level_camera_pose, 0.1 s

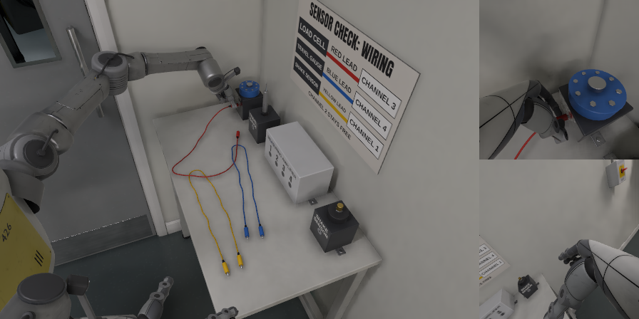R -70 565 238, 41 49 76, 87 5 -50, 104, tips 9 -10 133, 25 112 135, 7 113 135, -11 113 131. L -22 846 1139, 46 88 -9, 28 -24 -93, 0, tips 18 -40 122, 20 -61 123, 7 -49 68, -11 -46 60. Camera 894, 0 71 70, 100 0 0
R483641309541549576587505450104t500500500i500500500m500500500r500500500 L494711535546588491528476407000t500500500i500500500m500500500r500500500

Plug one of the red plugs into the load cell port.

R483641310541550576587505450104 L496712535546588491527476407000t502478490i503519489r500501501
